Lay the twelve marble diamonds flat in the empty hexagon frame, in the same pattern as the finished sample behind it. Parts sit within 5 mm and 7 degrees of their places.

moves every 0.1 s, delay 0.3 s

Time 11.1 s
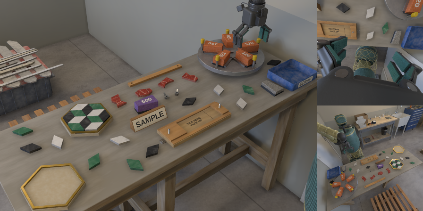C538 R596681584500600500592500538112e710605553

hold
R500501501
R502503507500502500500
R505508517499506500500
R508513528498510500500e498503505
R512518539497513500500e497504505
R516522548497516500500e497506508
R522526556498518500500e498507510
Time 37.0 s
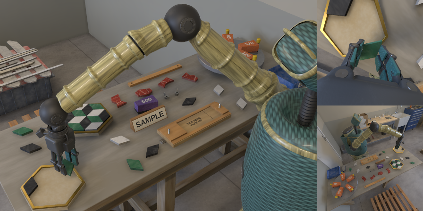C538 R420736471500600500556500583041e519628515

R480500475499484500500e483524489
R481502475500483500500e484525486
R482505476500483501500
R485508480500483501500
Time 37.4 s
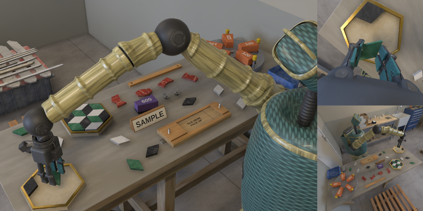C538 R410736459500600500530500595041e510641509

R488510484500483501500
R492511491499486500500
R496510496499490500500
R499506499500494501500
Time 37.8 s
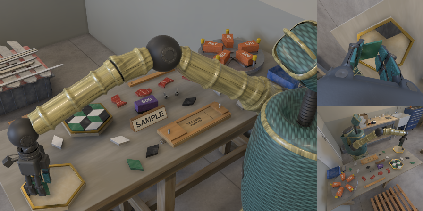C538 R403738450500600500507500600041e505649504

hold
R501499499500500500500
hold
R500501500
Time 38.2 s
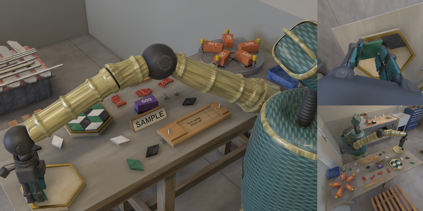C538 R400743448500600500490500600041e502654503

R501505500
R502509499
R501510499
R500509500
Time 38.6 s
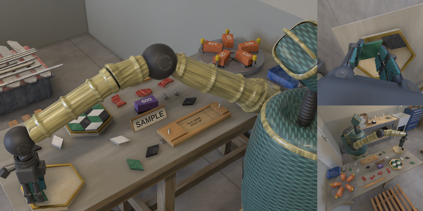C538 R400743447500600500490500600041e502654503

R500507500
R500505499
hold
R500501499
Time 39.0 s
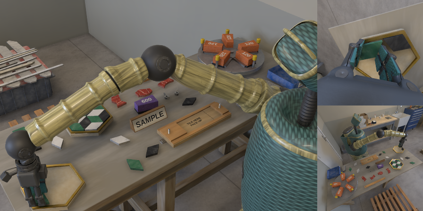C538 R401747447500600500490500600041e501656503

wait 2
R500501499500501500510
hold
R500500499500500500500
hold
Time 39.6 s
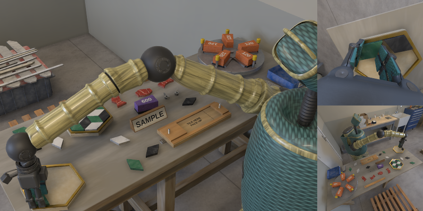C538 R400749447500600500490500600041e501656503

R500495501
R501486501
R505476506500499500500e506486509
R512469515500498500500e511476519
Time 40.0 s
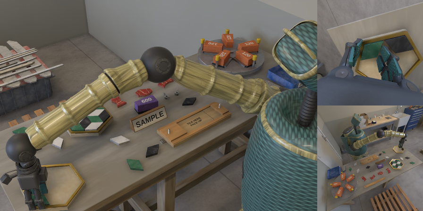C538 R400749447500600500491500600052e501656503

R519470525500497500513
R525476534500495500500
R529484538500495500500
R531490540500495499500
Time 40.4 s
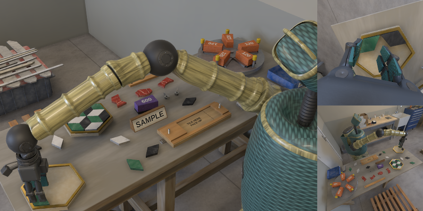C538 R404738451500600500489500599052e506646510

R532494541500495499500e522475541
R532496542500495499500e522478542
R532498542500495499500e522480539
R532499542500495499500e523482538
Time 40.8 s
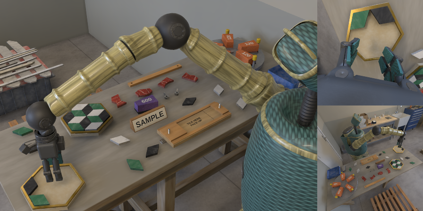C538 R415732465499600500482500598065e514635522

R532500541501495499500e524484537
R532500541501495499500e525486537
R531500541500495499500e526488537
R531500541500496499500e527490536
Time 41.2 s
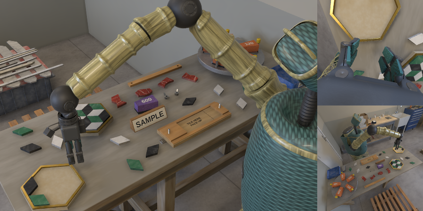C538 R430731484499600500475500597065e525625540

R531500542500496500500e528491536
R532500541501495500500e529492536
R531503540501495499500
R528508537500495499500
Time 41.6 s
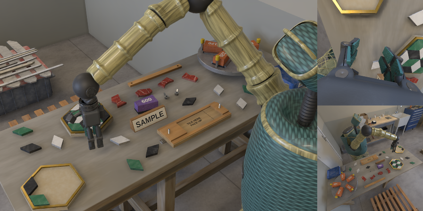C538 R444731501500600500468500595065e537620556

R522514530500496499500
R514517518501497499500
R507515508501497499500
hold
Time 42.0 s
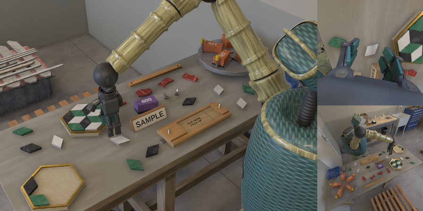C538 R458733519499600500461500592065e549618571

hold
R500500500
hold
hold
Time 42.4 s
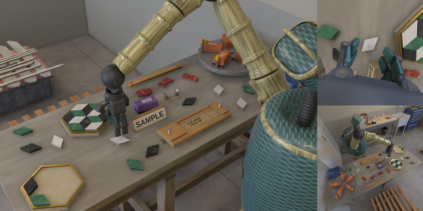C538 R462739524500600500457500590065e551619575

R501506500500501500489
R502514499500502500500e494504500
R502522499e491506499
R502525499500501501500e489506497
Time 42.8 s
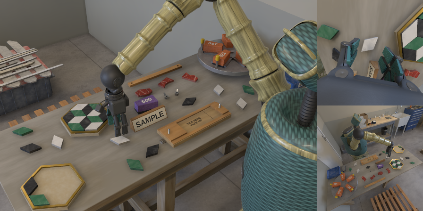C538 R462739524500600500457500590065e550619575

R501520499
R500512499500501500500
R501508500
R500508500
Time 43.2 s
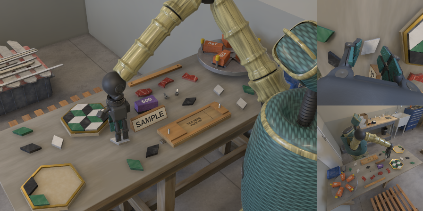C538 R463748524500600500459500591054e547621574

R500507500
R500505500
hold
hold
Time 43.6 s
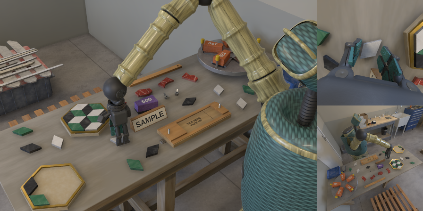C538 R463753524500600500460500592054e544622573

R500499499500500500483
hold
hold
hold
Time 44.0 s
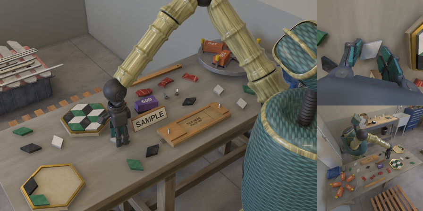C538 R463754524500600500460500592054e544623573

R501499500
R501492500
R500485500
R500488500
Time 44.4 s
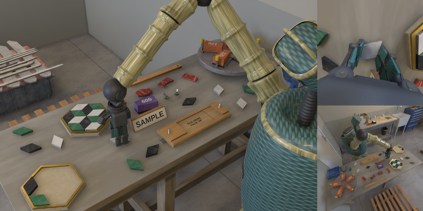C538 R463754523500600500460500592041e544623573

hold
hold
R500490499
R500478498500499500500e510495504
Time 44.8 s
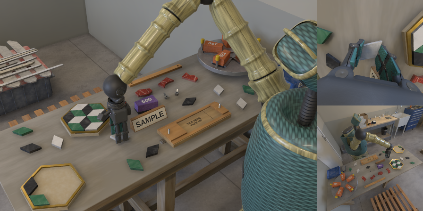C538 R463749524500600500460500592041e546621573

R498466495500495500500e513494506
R494459490500492500500e512494503
R488460480500491500500e503495494
R483467469500490500500e492497485
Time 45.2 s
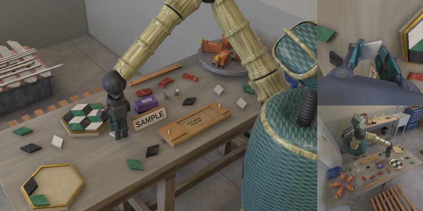C538 R463743523500600500458500591041e548620574

R478482460500490500500e479502477
R475494455500490500500e472507472
R474499454500490500500e469510470
R474500453500490500500e470511470
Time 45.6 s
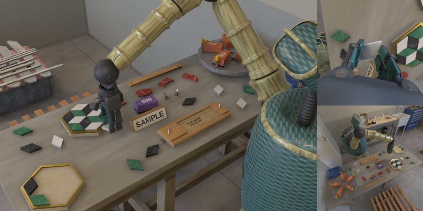C538 R456727513500600500446500584041e549618572

R474500453499491501500e470512469
R474501454499491501500e472513468
R475501454500490501500e473515468
R475500453500490501500
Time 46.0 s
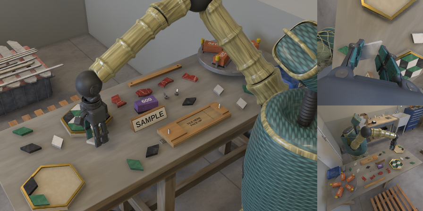C538 R445727493501600501434500575041e536622559

R474500454500490500500
R474501454499490500500
R474503455499490501500
R476508457500491501500e477524466
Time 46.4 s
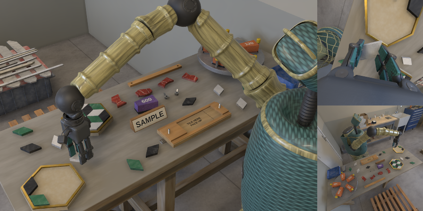C538 R433727473500600501423500564041e523628544

R481521465500491501500
R486534477500490501500
R493534489499492501500
R498526496499494501500
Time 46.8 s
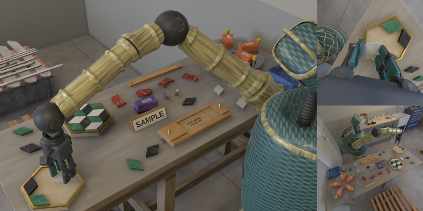C538 R422729453501600501415500552041e512638528

R500513500
R500504501500499500500
hold
R501500500
